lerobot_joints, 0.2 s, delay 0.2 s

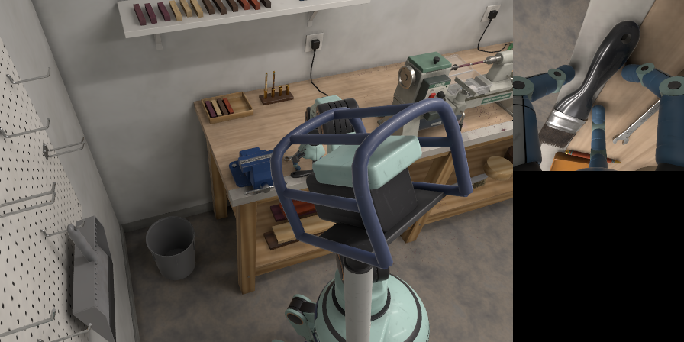R joints 58 26 102 13 46 -16, 249 -416 835, 0 0 -100, 64 -77 0, 61, tips 0 -39 146, 33 19 146, -33 19 146. Torso joints 158. Camera -23 635 1935, 29 -63 -72, -90 -44 1
{"j1.pos": 57.5, "j2.pos": 25.8, "j3.pos": 102.4, "j4.pos": 13.4, "j5.pos": 46.2, "j6.pos": -16.3, "grip.pos": 43, "thumb_x.pos": 0.0, "thumb_y.pos": -38.6, "thumb_z.pos": 146.1, "index_x.pos": 33.5, "index_y.pos": 18.9, "index_z.pos": 146.3, "middle_x.pos": -33.1, "middle_y.pos": 19.1, "middle_z.pos": 146.3, "t1.pos": 157.9}

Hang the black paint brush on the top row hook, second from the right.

{"j1.pos": 57.6, "j2.pos": 25.9, "j3.pos": 102.4, "j4.pos": 13.4, "j5.pos": 46.3, "j6.pos": -16.4, "grip.pos": 36, "thumb_x.pos": 0.0, "thumb_y.pos": -34.6, "thumb_z.pos": 147.1, "index_x.pos": 28.1, "index_y.pos": 16.4, "index_z.pos": 146.8, "middle_x.pos": -29.2, "middle_y.pos": 17.2, "middle_z.pos": 146.4, "t1.pos": 157.9}
